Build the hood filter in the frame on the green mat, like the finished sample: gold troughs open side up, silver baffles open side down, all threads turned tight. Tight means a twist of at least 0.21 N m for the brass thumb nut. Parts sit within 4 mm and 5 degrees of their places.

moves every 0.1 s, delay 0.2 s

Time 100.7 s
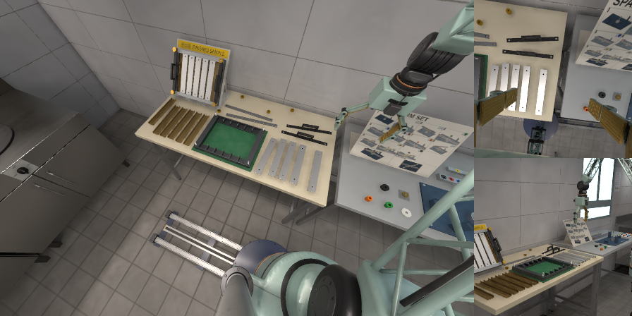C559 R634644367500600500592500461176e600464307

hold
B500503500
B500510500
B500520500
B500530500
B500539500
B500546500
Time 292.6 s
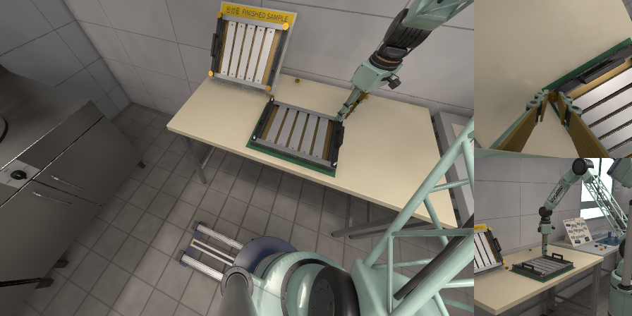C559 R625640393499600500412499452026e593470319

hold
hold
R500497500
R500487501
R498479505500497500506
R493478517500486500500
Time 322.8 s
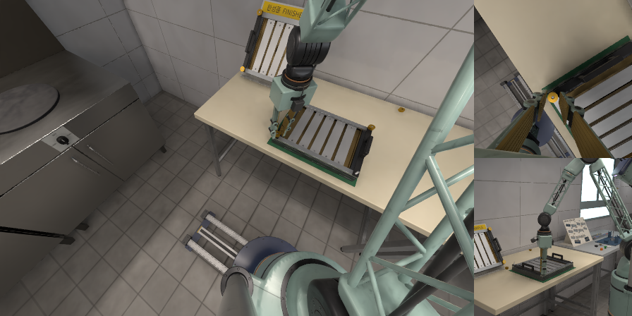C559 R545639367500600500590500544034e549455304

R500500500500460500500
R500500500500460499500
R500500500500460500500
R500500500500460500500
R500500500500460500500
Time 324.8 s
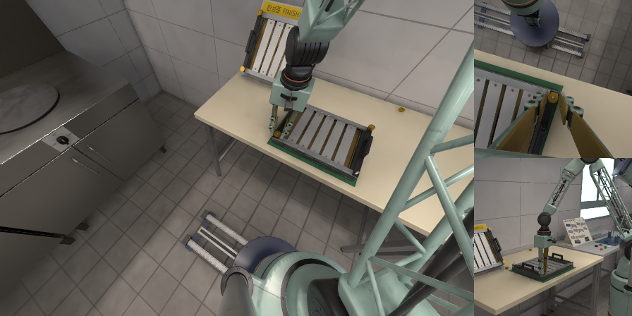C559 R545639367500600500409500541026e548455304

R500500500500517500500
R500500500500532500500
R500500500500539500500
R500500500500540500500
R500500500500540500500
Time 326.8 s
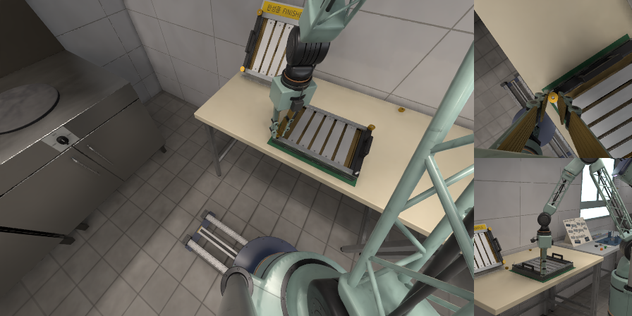C559 R545639367500600500599500513025e548455305

R500499500500540500500
R500499500500539500500
R500499500500539500500
R500499500500540500500
R500499500500540500500
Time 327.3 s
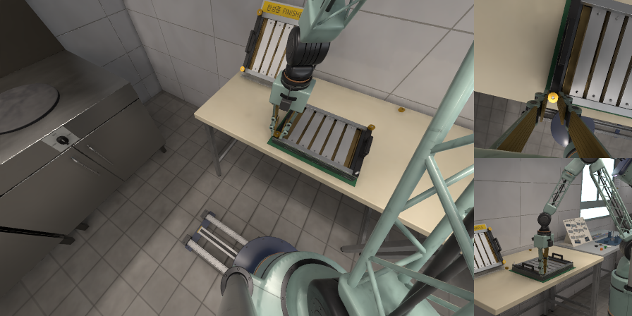C559 R545640367500600500581500442025e548455304

R500499500500540500500
R500499500500540500500
R500499500500539500500
R500499500500539500500
R500499500500540500500
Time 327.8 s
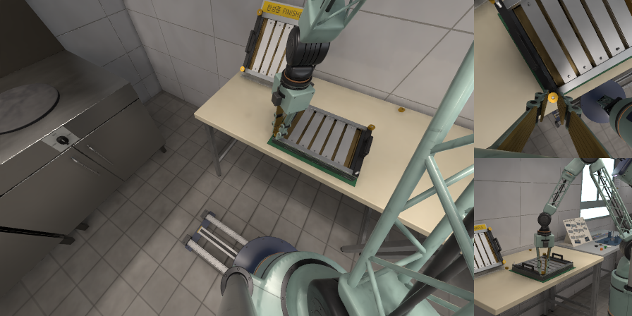C559 R545640367500600500519500402025e548455304

R500499500500540500500
R500499500500540500500
R500499500500540500500
R500499500500539500500
R500499500500539500500
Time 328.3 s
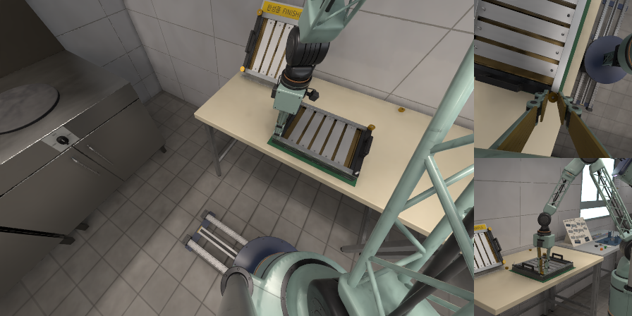C559 R545640367500600500446500416025e548455305

R500499500500539500500
R500499500500529500500
R500499500500513500500
hold
hold
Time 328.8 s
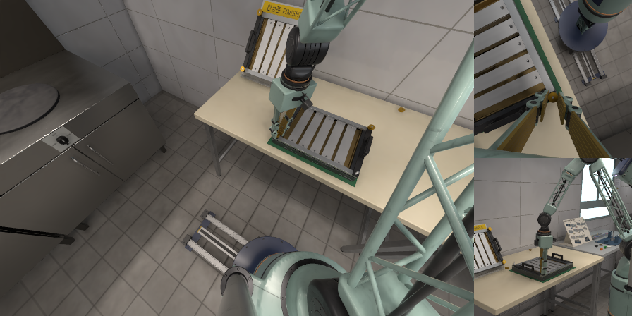C559 R545640367500600500407500464025e548455305

hold
hold
R500498500
hold
hold
R500498500500500500510
R500498500500500500509
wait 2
R500500500500496500500
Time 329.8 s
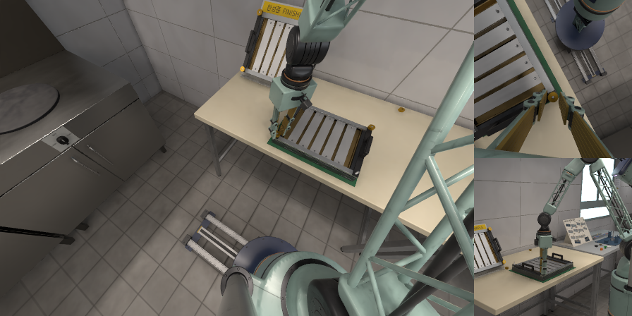C559 R545639367500600500407500464035e548455304

R500500499500482500500
R500500500500468500500
R500500500500461500500
R500500500500460500500
R500500500500460500500
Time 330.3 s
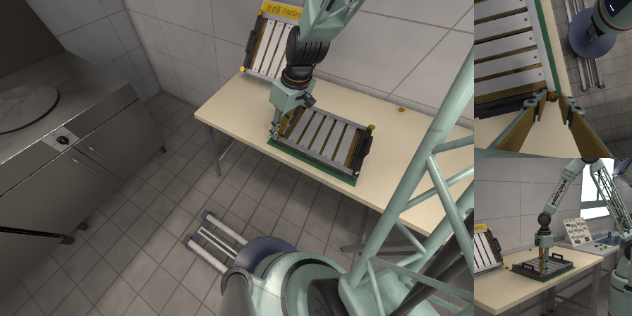C559 R545639367500600500429500430035e548455304

R500500500500460500500
R500500500500460500500
R500500500500461500500
R500500500500461500500
R500500500500461500500
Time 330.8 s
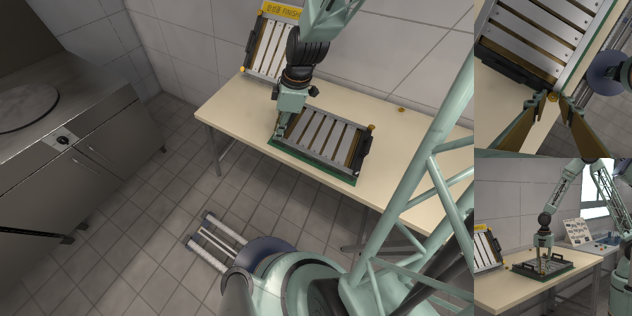C559 R545639367500600500496500400035e548455304

R501500500500460500500
R501500500500460500500
R500500500500461500500
R500500500500461500500
R500500500500460500500
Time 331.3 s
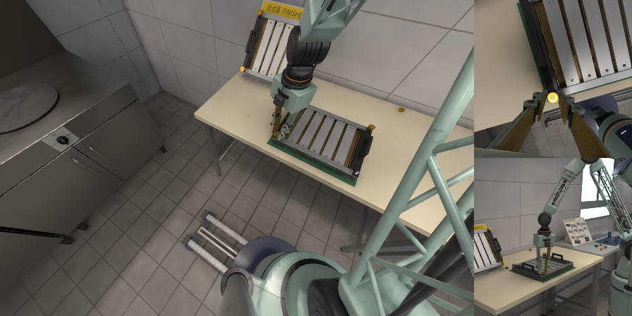C559 R545639367500600500566500425035e549455304

R500500500500460500500
R500500500500461499500
R500500500500461499500
R500500500500460500500
R500500500500460500500
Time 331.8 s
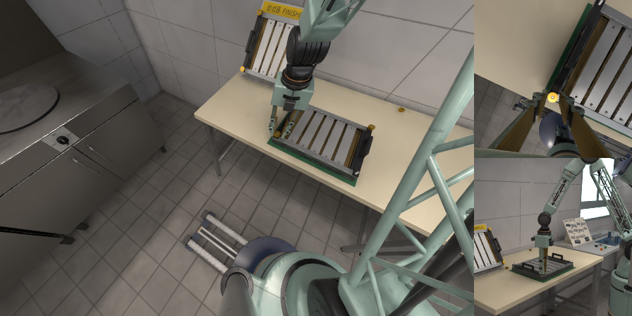C559 R545639367500600500600500490035e548455304

R500500500500461500500
R500500500500461500500
R500500500500460500500
R500500500500460500500
R500500500500461500500
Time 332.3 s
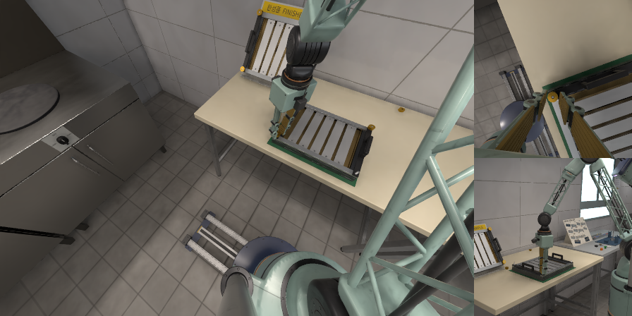C559 R545639367500600500579500561035e548455304

R500500500500461500500
R500500500500460500500
R500500500500460500500
R500500500500461500500
R500500500500461500500
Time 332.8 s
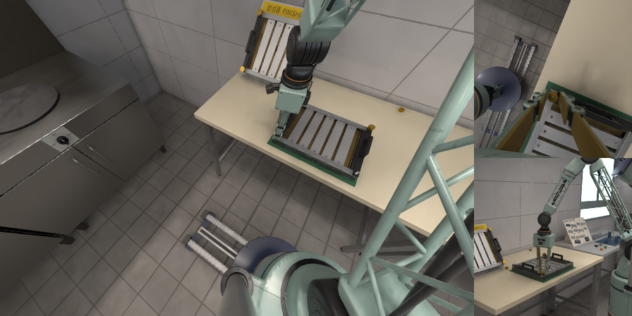C559 R545639367500600500515500599035e548455304

R500500500500461500500
R500500500500460500500
R500500500500460500500
R500500500500461500500
R500500500500461500500
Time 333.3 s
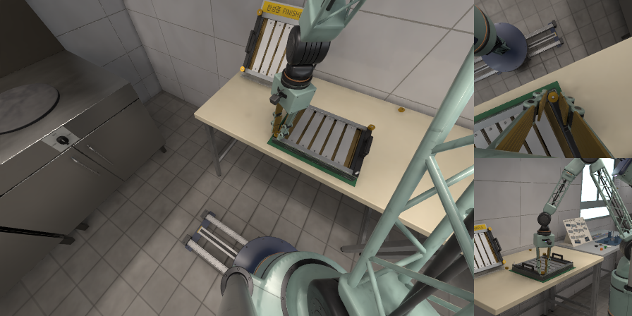C559 R545639367500600500444500583035e548455304

R500500500501461500500
R500500500501472500500
R500500500500489500500
R500500500
R500500500500500500482
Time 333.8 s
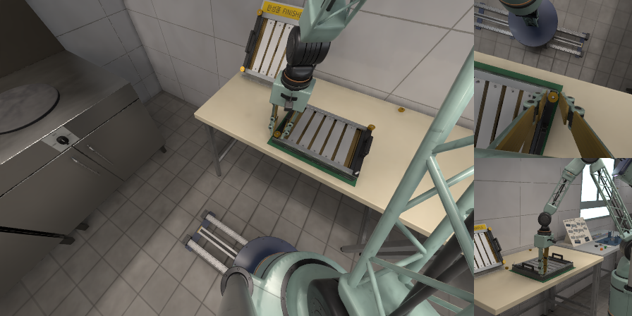C559 R545639367500600500409500541035e548455304

R500500500500500500500
R500500500
hold
R500500500500501500500
R500500500500512500500
